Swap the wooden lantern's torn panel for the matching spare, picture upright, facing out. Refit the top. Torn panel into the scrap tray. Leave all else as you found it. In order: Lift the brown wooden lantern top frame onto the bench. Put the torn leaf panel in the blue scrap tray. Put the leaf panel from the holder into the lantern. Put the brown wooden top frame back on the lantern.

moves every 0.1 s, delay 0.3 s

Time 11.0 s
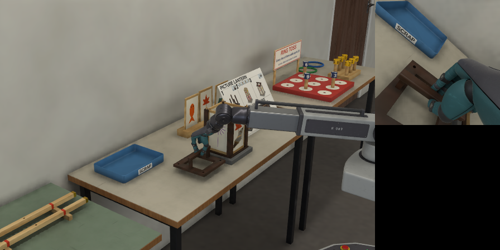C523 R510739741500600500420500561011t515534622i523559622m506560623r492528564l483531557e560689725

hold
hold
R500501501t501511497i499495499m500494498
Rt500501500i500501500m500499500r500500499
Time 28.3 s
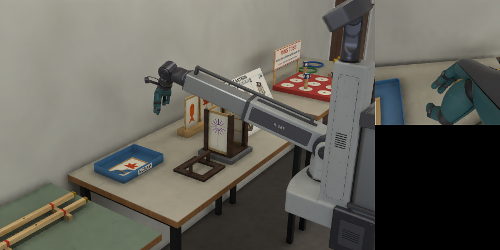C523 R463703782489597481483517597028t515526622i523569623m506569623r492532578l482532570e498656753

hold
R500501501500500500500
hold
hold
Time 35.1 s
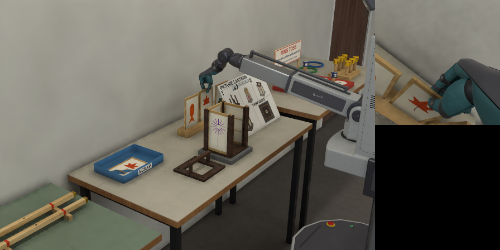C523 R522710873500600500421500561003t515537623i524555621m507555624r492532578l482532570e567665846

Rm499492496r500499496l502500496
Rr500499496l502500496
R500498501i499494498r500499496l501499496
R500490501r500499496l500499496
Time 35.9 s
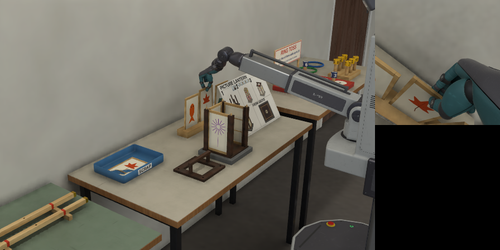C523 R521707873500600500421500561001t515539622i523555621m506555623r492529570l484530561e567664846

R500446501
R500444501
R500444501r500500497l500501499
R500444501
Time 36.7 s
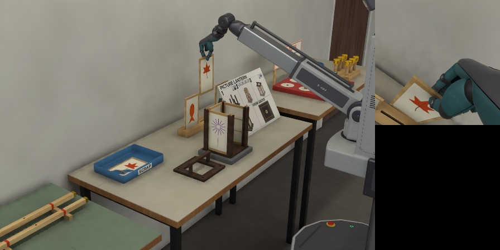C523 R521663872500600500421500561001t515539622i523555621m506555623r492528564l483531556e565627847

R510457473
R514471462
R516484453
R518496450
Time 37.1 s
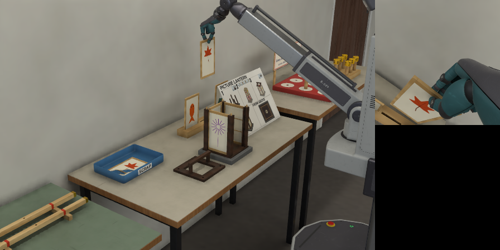C523 R523640867500600500421500561001t515539622i523555621m506555623r492528564l483531556e565606844

R518504449
R518508449
R518508449
R518508449
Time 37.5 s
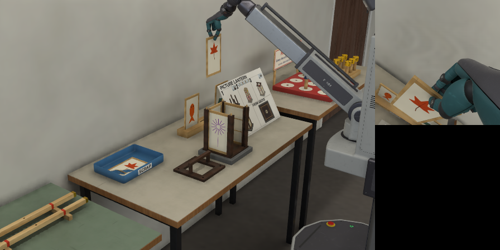C523 R530635847500600500421500561001t515539622i523555621m506555623r492528564l483531556e572599827

R518508449
R518508449
R518508449
R518508449
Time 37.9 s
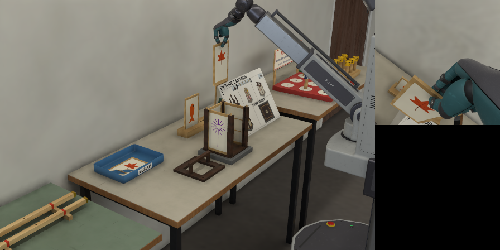C523 R538638824500600500421500561001t515539622i523555621m506555623r492528564l483531556e580603807

R518508449
R518508449
R517508450
R517508452499499499500
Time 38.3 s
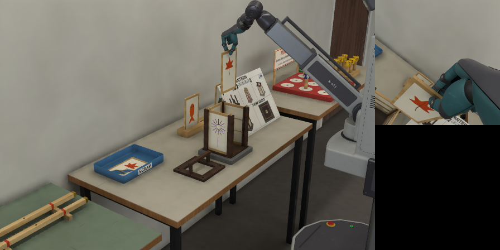C523 R546641801500600501421499561001t515539622i523555621m506555623r492528564l483531556e588607787

R515508458
R510510472
R504512486
R501509495
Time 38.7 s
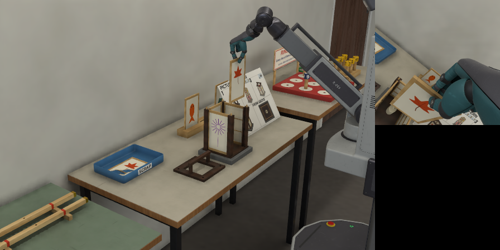C523 R553645779500600501421500561001t515539622i523555621m506555623r492528564l483531556e596611768

hold
hold
hold
hold
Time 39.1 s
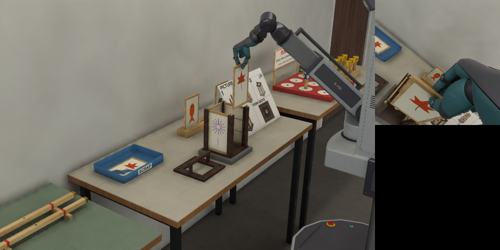C523 R556648772500600500420500561001t515539622i523555621m506555623r492528564l483531556e599615761

hold
R499500503
hold
hold
hold
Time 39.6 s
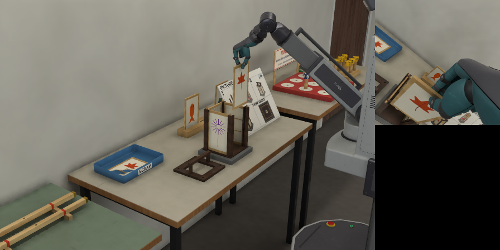C523 R555648772500600500420500560001t515539622i523555621m506555623r492528564l483531556e599615761

R497503500500498500500
R496506499500496500500
R497509500
R499509501m499494497r499501499
R500506501500499500500
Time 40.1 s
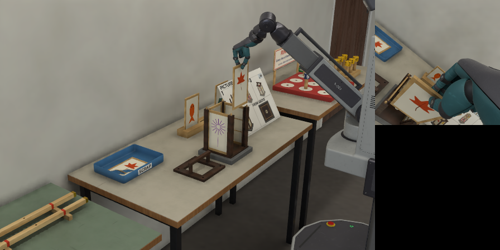C523 R555649772500600500420500560001t515539622i523555621m506555623r492528564l483531556e598615761

hold
R499500502
hold
hold
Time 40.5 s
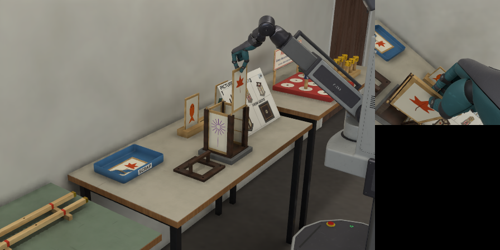C523 R554652772501600500418500557001t515539622i523556621m506555623r492529564l483531556e598618761

hold
R501501503498501501500
R502501505497501502500
hold
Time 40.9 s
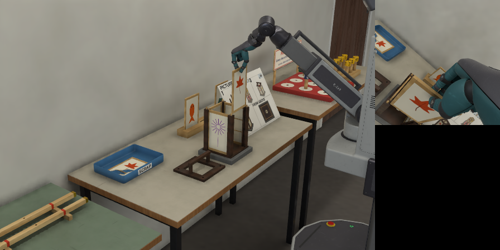C523 R554652772501600500418500557001t515539622i523556621m505555623r492529564l483532556e598618761

hold
hold
R500501502
R501502502
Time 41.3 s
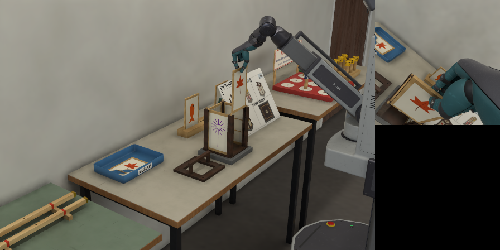C523 R554653773499600498418500558001t515539622i523556621m505555623r492529564l483532556e599619763

R501503502
R500504502t500513494
R500504502
hold
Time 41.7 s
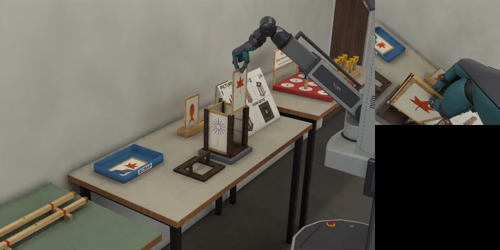C523 R555653773499600498418500558001t515539622i523556621m505555623r492529564l483532556e599619763

hold
hold
R499509502
R499519502
R500527501
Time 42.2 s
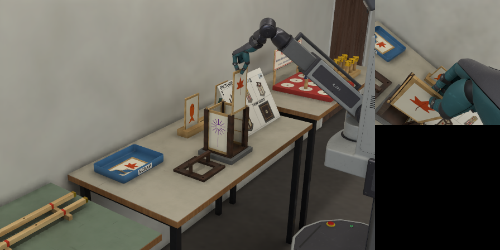C523 R555655773499600498418500558001t514539622i523555621m505555623r492529564l483532556e600620763

R500531501
R500533502
R500533502
R500533501
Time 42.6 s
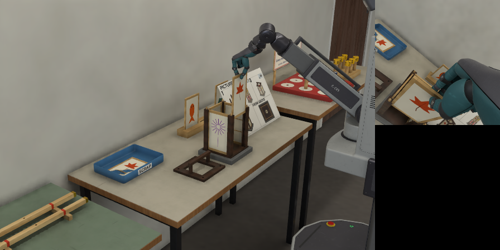C523 R555662773499600498418500558001t514539622i523555621m505555623r492529564l483532556e600627763

R500534501500501500500
R500533502
R500533502
R500533501
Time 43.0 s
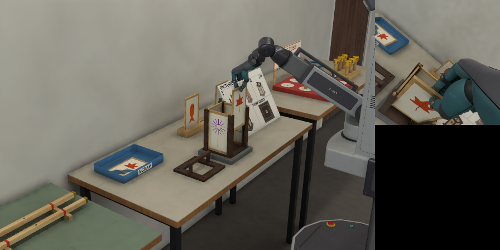C523 R555677773499600498418500558001t514539622i523555621m505555623r492529564l483532556e601640763

R500532501
R500529501
R500525502
R499519502
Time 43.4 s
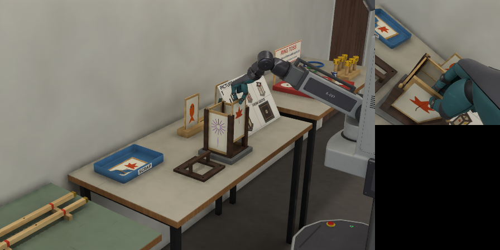C523 R555691773499600498419500558001t514539622i523555621m505555623r492529564l483532556e602653763

R500513502
R500506501
hold
hold
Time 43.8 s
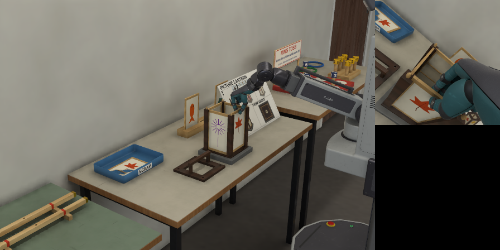C523 R555703773499600498419500558001t514539622i523555621m505555622r492529564l483532556e603662763

Rt500507498i500497499m500497499
R500502502t500501500i500499500m500499500r499500500
R500501502t500499500i500501500m500501500r500500501
R499499501r501500500
R500491501t500499499i500501500m500501499r500500499
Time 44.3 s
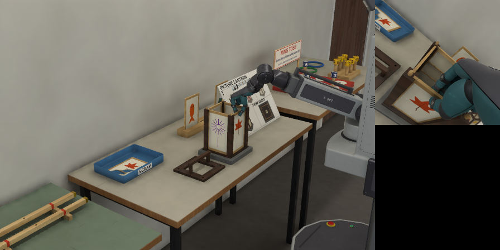C523 R555704773499600498419500558002t514538622i523555621m505555623r492529564l483532556e603663763

R499482501i500501500m500502499r499500500l500500501
R495474498t500495500i500505501m500506500r499500501
R488471493t501492500i500510501m500509501r500501507l500499505
R475480483500501499500t501489501i500513501m500511501r500501506l500500509
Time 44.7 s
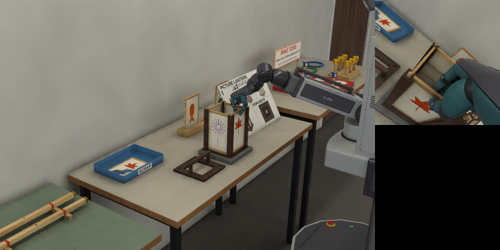C523 R555702773499600498419500558005t514536622i523557622m505557622r492529564l483532556e603662763

R463491474t501491500i500511500m501510500l500499508
R458497470i500505500r500501503l500501507
R457499470501500500500r500501503l500502504
R457502469r500501503l500502504
